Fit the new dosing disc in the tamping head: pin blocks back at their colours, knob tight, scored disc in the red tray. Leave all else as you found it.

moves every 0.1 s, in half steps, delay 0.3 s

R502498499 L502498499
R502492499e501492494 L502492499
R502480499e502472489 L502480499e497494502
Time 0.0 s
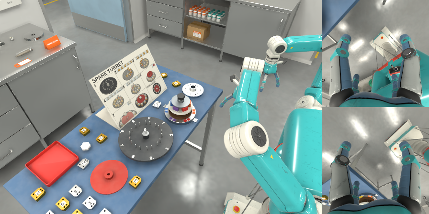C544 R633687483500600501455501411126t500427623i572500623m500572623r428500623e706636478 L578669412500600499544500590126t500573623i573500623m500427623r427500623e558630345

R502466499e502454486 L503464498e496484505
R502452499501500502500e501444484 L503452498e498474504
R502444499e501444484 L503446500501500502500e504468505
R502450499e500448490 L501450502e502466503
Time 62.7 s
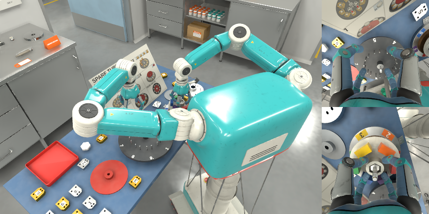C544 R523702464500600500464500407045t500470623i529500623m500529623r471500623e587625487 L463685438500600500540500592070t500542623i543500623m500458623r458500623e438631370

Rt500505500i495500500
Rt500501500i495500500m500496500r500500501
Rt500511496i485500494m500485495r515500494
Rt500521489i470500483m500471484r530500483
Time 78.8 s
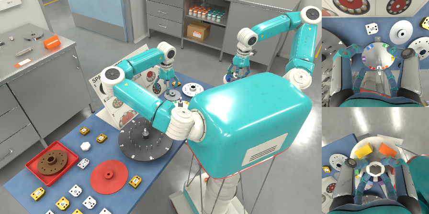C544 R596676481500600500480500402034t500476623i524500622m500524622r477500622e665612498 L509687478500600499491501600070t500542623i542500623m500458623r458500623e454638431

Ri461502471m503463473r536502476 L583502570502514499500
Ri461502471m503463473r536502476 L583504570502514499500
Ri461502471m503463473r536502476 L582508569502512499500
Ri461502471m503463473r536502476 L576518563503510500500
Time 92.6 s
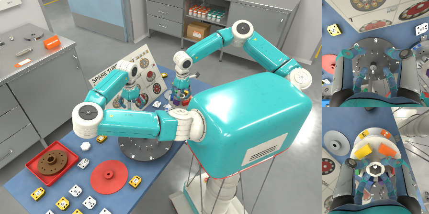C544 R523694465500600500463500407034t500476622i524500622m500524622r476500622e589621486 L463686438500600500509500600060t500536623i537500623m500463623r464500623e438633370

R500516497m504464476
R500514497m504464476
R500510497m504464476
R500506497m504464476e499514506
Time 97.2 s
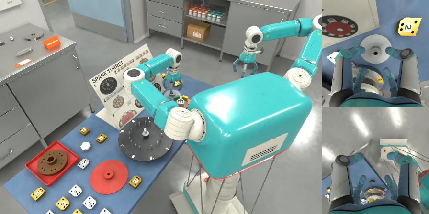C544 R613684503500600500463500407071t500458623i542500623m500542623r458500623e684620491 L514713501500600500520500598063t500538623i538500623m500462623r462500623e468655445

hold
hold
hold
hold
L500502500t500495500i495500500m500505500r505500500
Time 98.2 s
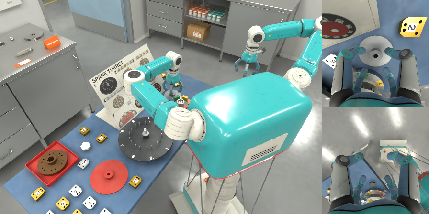C544 R614684503500600500463500407071t500458623i542500623m500542623r458500623e685620491 L514716501500600500520500598056t500534623i535500623m500465623r465500623e469657445

L502504499t500496500i495500500m500505500r505500500
Lt500496500i495500500m500505500r505500500
Lt500496500i495500500m500505500r505500500
Lt500496500i495500500m500505500r505500500
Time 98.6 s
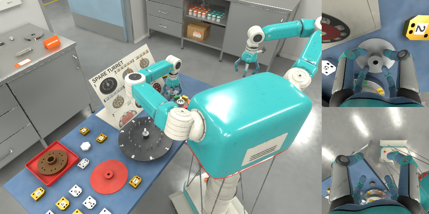C544 R614684503500600500463500407071t500458623i542500623m500542623r458500623e685620491 L514722501500600500520500598046t500530623i530500623m500471623r470500623e469659445

Lt500496500i495500500m500505500r505500500
Lt500496500i495500500m500505500r505500500
Lt500496500i495500500m500506500r505500500
Lt500496500i499500500m500501500r501500500
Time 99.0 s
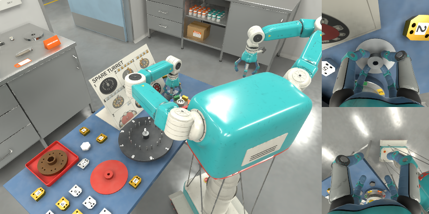C544 R614684503500600500463500407071t500458623i542500623m500542623r458500623e685620491 L514722502500600500520500598037t500526623i525500623m500475623r475500623e469659445

Lt500495498i491500496m500510496r510500496
Lt500484492i475500486m500525486r525500486
L502492499t500474484i463500474m500537473r537500474
L502482499t500473482i462500471m500538470r538500471
L502456499
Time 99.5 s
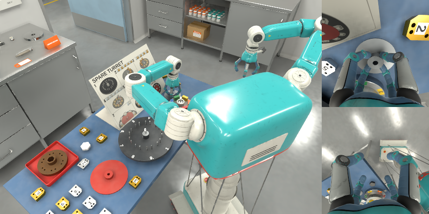C544 R614684503500600500463500407071t500458623i542500623m500542623r458500623e685620491 L514722502500600500520500598029t500522623i521500623m500479624r479500623e469659445

L500432497t500474483i463500472m500537471
L500408497
L500398497
L502398493
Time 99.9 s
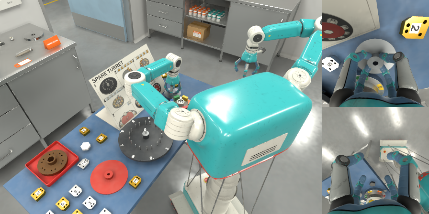C544 R614684503500600500463500407071t500458623i542500623m500542623r458500623e685620491 L514714502500600500520500598026t500520622i520500622m500480623r480500622e469655445

L504404485
L506426468
L511446450
L517468428
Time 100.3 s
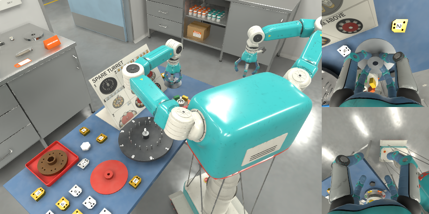C544 R614684503500600500463500407071t500458623i542500623m500542623r458500623e685620491 L514693500500600500520500598026t500520622i520500622m500480623r480500622e468644445

L523484409
L523494396
L523496399
L520500411
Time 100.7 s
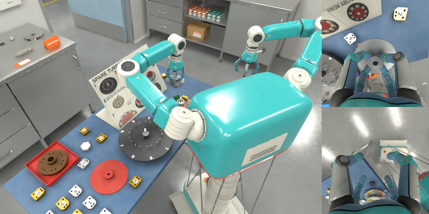C544 R614684503500600500463500407071t500458623i542500623m500542623r458500623e685620491 L518686486500600501520499598026t500520622i520500622m500480623r480500622e463639439

L515502429
L511508455
L508512477
L503510490
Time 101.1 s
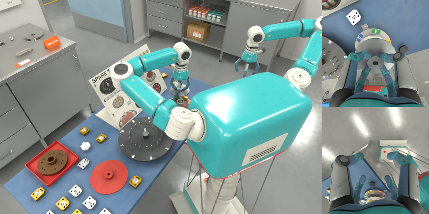C544 R614684503500600500463500407071t500458623i542500623m500542623r458500623e685620491 L522686467499600501520499598026t500520622i520500622m500480623r480500622e458638435

L500504497
hold
hold
hold
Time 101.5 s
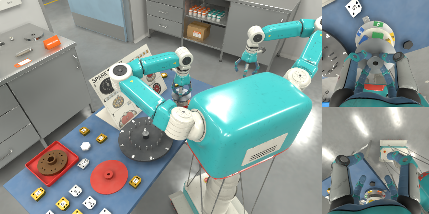C544 R614684503500600500463500407071t500458623i542500623m500542623r458500623e685620491 L523688464499600500520500598026t500520622i520500622m500480623r480500622e457640434

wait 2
L502500499
L502504499
L500508497
L499512498
L499514498
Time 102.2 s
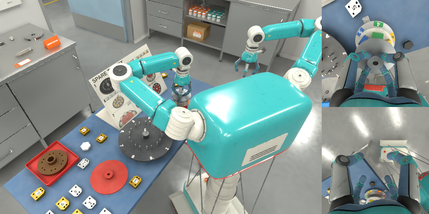C544 R614684503500600500463500407071t500458623i542500623m500542623r458500623e685620491 L523689464500600500520500598026t500520622i520500622m500480623r480500622e457640434

L502514499
L502516499
L500522497
L500524497
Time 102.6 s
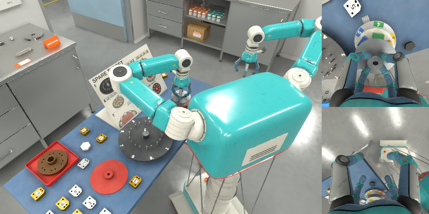C544 R614684503500600500463500407071t500458623i542500623m500542623r458500623e685620491 L522692464500600500520500598026t500520622i520500622m500480623r480500622e457642435

L502524499
L500516500
L500506500
L499502498
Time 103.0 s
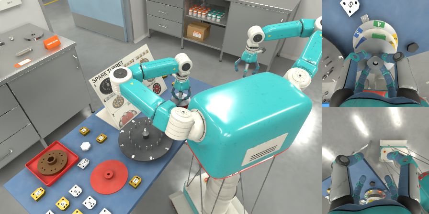C544 R614684503500600500463500407071t500458623i542500623m500542623r458500623e685620491 L523697464499600500520500598026t500520622i520500622m500480623r480500622e457645435

hold
R500498500
hold
hold
Lt500486493i479500489m500522489r522500489
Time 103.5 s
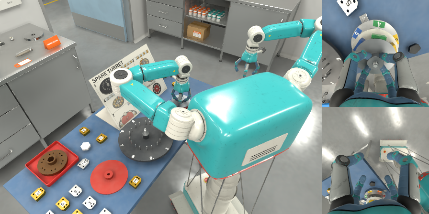C544 R615684503500600500463500407071t500458623i542500623m500542623r458500623e685620491 L523699464500600500520500598027t500521622i520500622m500480623r480500623e457646435

L499500498t500501500i499500500m500501500r501500500
Lt500501500i501500500m500499500r499500500
L500500500t500502500i502500500m500498500r498500500
L500496500t500503500i503500500m500497500r497500500
L499486498t500508500i509500500m500491500r491500500
L502464499t500517501i517500500m500480500r482500500
L504448499500502500500t500516501i518500500m500481500r482500500
L515456507500504500500i513500500m500487500r487500500
L528470514500506500500t500505500r494500500
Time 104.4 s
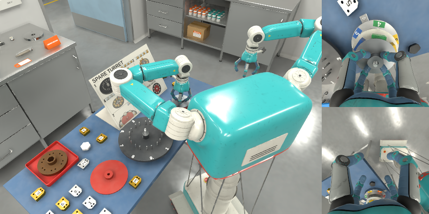C544 R614684503500600500463500407071t500458623i542500623m500542623r458500623e685620491 L522697464499600500520500598040t500528622i527500623m500474623r473500623e457644435

L553486528499510498500
L575492542500514500500
L590498548500516500500
L593500549500518500500
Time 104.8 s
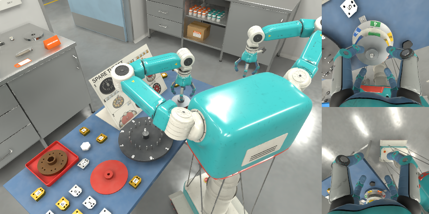C544 R614684503500600500463500407071t500458623i542500623m500542623r458500623e685620491 L526690466500600500523500597069t500541623i541500623m500459623r459500623e460641437

L581510543500516500500
L565524534503512500500
L547548523503508500500
L531566515502506499500
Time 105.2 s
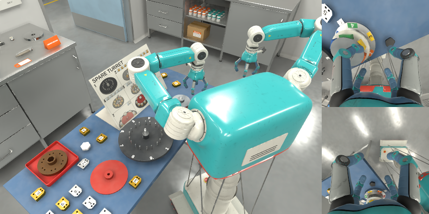C544 R615684503500600500463500407071t500458623i542500623m500542623r458500623e685620491 L546690477500600499536501593071t500542623i542500623m500458623r458500623e481641452

L515578507
L503574500
L500558497
L500536500
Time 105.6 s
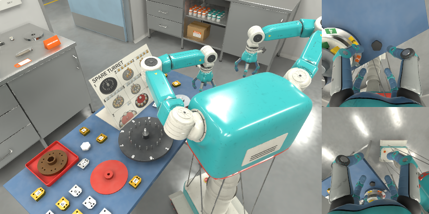C544 R615684503500600500463500407071t500458623i542500623m500542623r458500623e685620491 L555702482500600500541500591071t500542623i542500623m500458623r458500623e488649455

L500518500
L500508497
hold
hold
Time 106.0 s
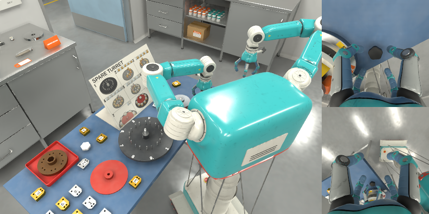C544 R614684503500600500463500407071t500458623i542500623m500542623r458500623e685620491 L555714482500600500541500591071t500542623i542500623m500458623r458500623e488654455

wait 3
L500502500t500495500i495500500m500505500r505500500
L500510500
L500524500t500495500m500505500r505500500
L500536500t500495500i495500500m500505500r505500500
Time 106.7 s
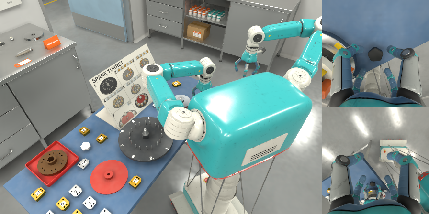C544 R614684503500600500463500407071t500458623i542500623m500542623r458500623e685620491 L555714482500600500541500591071t500542623i542500623m500458623r458500623e488655455

L502528499t500495500i495500500m500505500r505500500
L502514499t500495500i495500500m500505500r505500500
Lt500494500i495500500m500505500r505500500
Lt500495500i495500500m500505500r505500500
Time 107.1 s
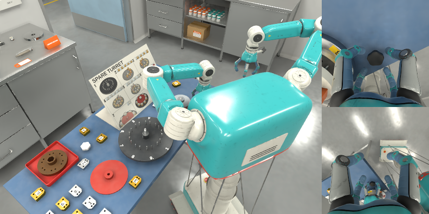C544 R614684503500600500463500407071t500458623i542500623m500542623r458500623e685620491 L555721482500600500541500591058t500536623i536500623m500464623r464500623e489658455

Lt500495500i495500500m500505500r505500500
Lt500495500i495500500m500505500r505500500
Lt500495500i495500500m500505500r505500500
Lt500495500i495500500m500505500r505500500
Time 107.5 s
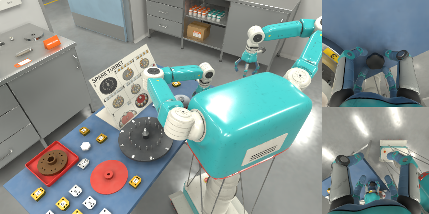C544 R614684503500600500463500407071t500458623i542500623m500542623r458500623e685620491 L555722482500600500541500591046t500529623i531500623m500469623r469500623e489659455

Lt500494500i495500500m500505500r505500500
Lt500499500i495500500m500501500r505500500
Lt500494497i493500497m500508497r508500497
Lt500483491i477500489m500524488r524500488
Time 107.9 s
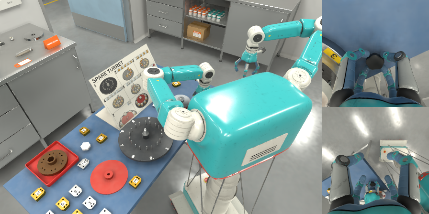C544 R614684503500600500463500407071t500458623i542500623m500542623r458500623e685620491 L555722483500600500541500591037t500524623i526500623m500474623r474500623e489659455

L500492500t500473484i465500477m500537476r536500476
L500482500t500471482i462500473m500540472r539500472
L502456499
L500432497
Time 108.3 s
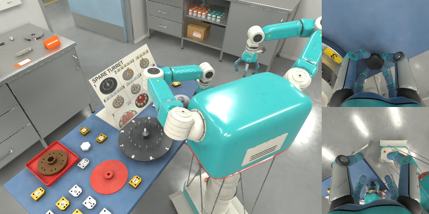C544 R614684503500600500463500407071t500458623i542500623m500542623r458500623e685620491 L555721483500600500541500591032t500522623i523500622m500476623r477500623e489659455

L500410497r537500473
L500396497
L495396496500494500500
L486408491498484501500
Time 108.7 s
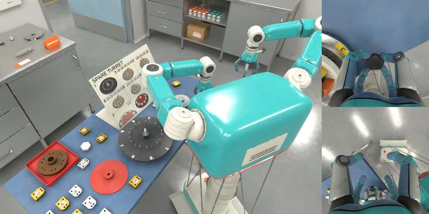C544 R614684503500600500463500407071t500458623i542500623m500542623r458500623e685620491 L555711483500600500541500591032t500521622i523500622m500476622r478500623e488654455

L471430481498468501500
L458450473500452500500
L448472469500442500500
L444488467499436498500
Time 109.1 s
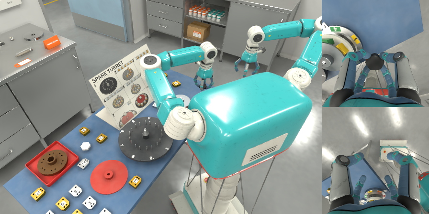C544 R615684503500600500463500407071t500458623i542500623m500542623r458500623e685620491 L551689481500600500529500596032t500521622i523500622m500476622r478500623e485640453

L442496465499434498500
L441496464500434500500
L442496465500434500500
L444498467500436500500
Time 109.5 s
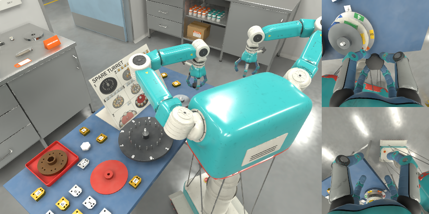C544 R614684503500600500463500407071t500458623i542500623m500542623r458500623e685620491 L539686474500600500483500598032t500521622i523500622m500476622r478500623e473637446

L448500469498442501500
L456500473497450500500
L471506481499466498500
L485514489500480500500
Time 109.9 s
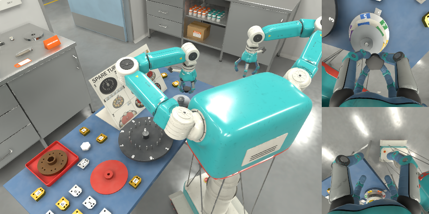C544 R614684503500600500463500407071t500458623i542500623m500542623r458500623e685620491 L527686467500600500439500580032t500521622i523500622m500476622r478500623e461635437

L494512495
L499504498
hold
hold
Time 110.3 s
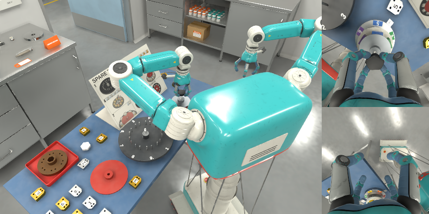C544 R614684503500600500463500407071t500458623i542500623m500542623r458500623e685620491 L523688464500600500426500568032t500521622i523500622m500476622r478500623e457636434

hold
L500498497500498500500
hold
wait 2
L500498500
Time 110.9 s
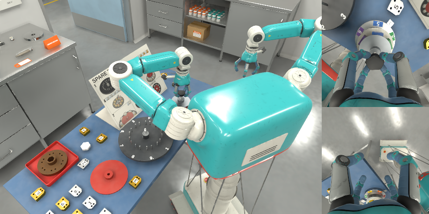C544 R614684503500600500463500407071t500458623i542500623m500542623r458500623e685620491 L523689464500600500426500567032t500521622i523500622m500476622r478500623e457636434

L500502500
L500508500
L499512498
L499512498
L500510500
L502506499
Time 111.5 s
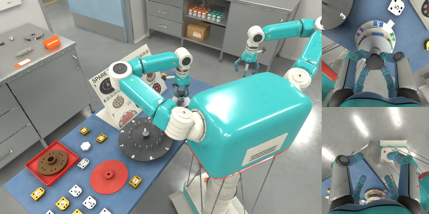C544 R614684503500600500463500407071t500458623i542500623m500542623r458500623e685620491 L522690464500600500426500567032t500521622i523500622m500476622r478500623e457638434

L500504497500508500500
L500502497500546500500
L500500497501588502500
L500502497501608502500
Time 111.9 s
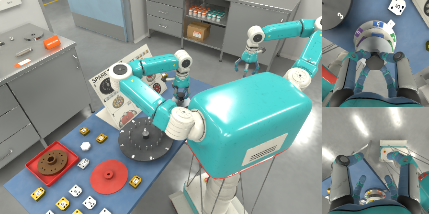C544 R614684503500600500463500407071t500458623i542500623m500542623r458500623e685620491 L522692464500600500426500567032t500521622i523500622m500476622r478500623e457639434

L499502498500610500500e501510502
L499500498498610501500
L498500497501612502500
L498502497501612502500
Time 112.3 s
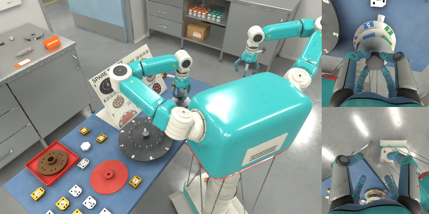C544 R615684503500600500463500407071t500458623i542500623m500542623r458500623e685620491 L523692464500600500481500598032t500521622i523500622m500476622r478500622e457641434

L498502497501612502500
L496500498500612503500
L496500498500612503500
L496502498501612502500
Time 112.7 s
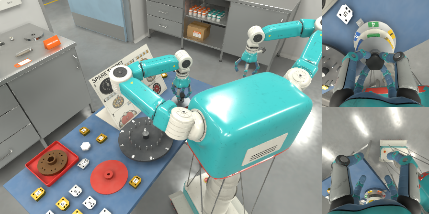C544 R615684503500600500463500407071t500458623i542500623m500542623r458500623e685620491 L523692464500600500559500581032t500521622i523500622m500476622r478500622e457644435

L497502500501610502500
L497500500501612502500
L496500501500612500500
L496502501500612503500
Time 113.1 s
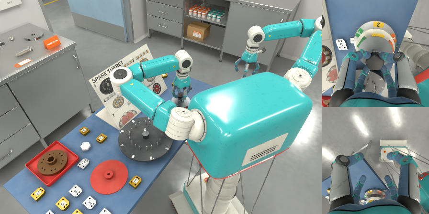C544 R615684503500600500463500407071t500458623i542500623m500542623r458500623e685620491 L523693464500600500599500511032t500521622i523500622m500476622r478500622e457646435

L496500501501612502500
L497500502501612502500
L497502502501612502500
L498500501501612502500e500502500
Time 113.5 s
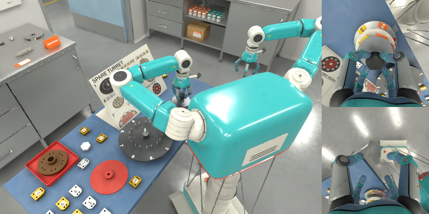C544 R615684503500600500463500407071t500458623i542500623m500542623r458500623e685620491 L523693464500600500582500442032t500522622i523500622m500476622r478500622e457648435

L498500501501612502500
L498500501501610502500
L498500501501612502500
L500500503500612500500
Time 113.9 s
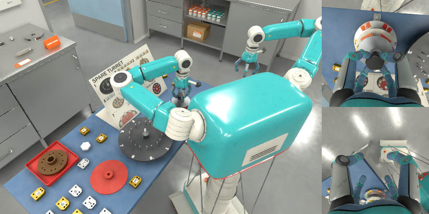C544 R615684503500600500463500407071t500458623i542500623m500542623r458500623e685620491 L522693464500600500502500400032t500521622i523500622m500476622r478500622e457650436

L500500503500604500500
L500500500503566500500
L500500500503526500500
hold
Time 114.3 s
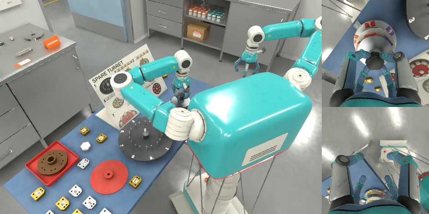C544 R614684503500600500463500407071t500458623i542500623m500542623r458500623e685620491 L522693464500600499428499430032t500521622i523500622m500476622r478500622e457652436

hold
L500500500500502500500t500478488i470499482m500531482r530499481
Lt500492497i489500496m500512496r512500496
L501500502500502500500t500501500i501500500m500499500r499500500
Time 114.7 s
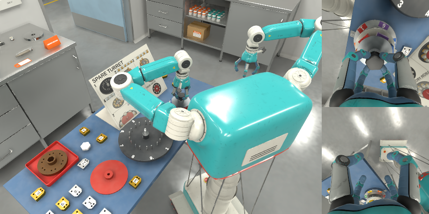C544 R615684503500600500463500407071t500458623i542500623m500542623r458500623e685620491 L522693464500600500416500446032t500521622i523500622m500476622r478500622e457652436

L503498500500494500500t500502500i502500500m500498500r498500500
L502500499500456500500t500503500i502500500m500497500r497500500
L502500499502414499500t500503500i503500500m500496500r497500500
L502498499500394497500t500507500i506500500m500495500r493500500
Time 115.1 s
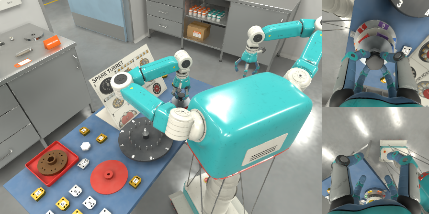C544 R614684503500600500463500407071t500458623i542500623m500542623r458500623e685620491 L522693464500600500416499445036t500524623i525500623m500474623r476500623e457652436

L500496500499390498500t500507500i507500500r495500500
L499496498500390500500t500504500i504500500
L499496498500390500500i501500500
L502498499499390498500e499488498
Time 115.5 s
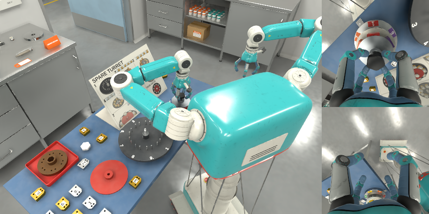C544 R614684503500600500463500407071t500458623i542500623m500542623r458500623e685620491 L523693464500600500463500407045t500529623i529500623m500470623r471500623e457651436

L502498499500390497500
L502496499502392499500
L500496497500390500500
L500498497499390498500
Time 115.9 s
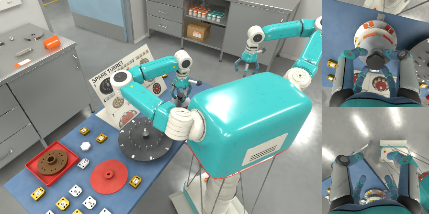C544 R614684503500600500463500407071t500458623i542500623m500542623r458500623e685620491 L523693464500600500553500415049t500532623i532500623m500469623r469500623e457649435

L500498500499390498500
L500498500500390500500e500482497
L500496497500390500500
L500496497500390500500
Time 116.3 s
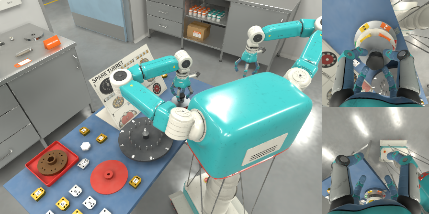C544 R614684503500600500463500407071t500458623i542500623m500542623r458500623e685620491 L522693464500600500598500481049t500532623i532500623m500469623r469500623e457647435

L500498497500390500500
L500498500502388499500
L502498499500390497500
L502496499499392498500
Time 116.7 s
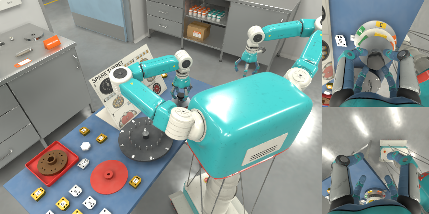C544 R614684503500600500463500407071t500458623i542500623m500542623r458500623e685620491 L522693464500600500581501559049t500532623i532500623m500469623r469500623e457644435

L499496498500390500500
L502498499500390500500
L502498499499390498500e500484497
L502498499499390498500
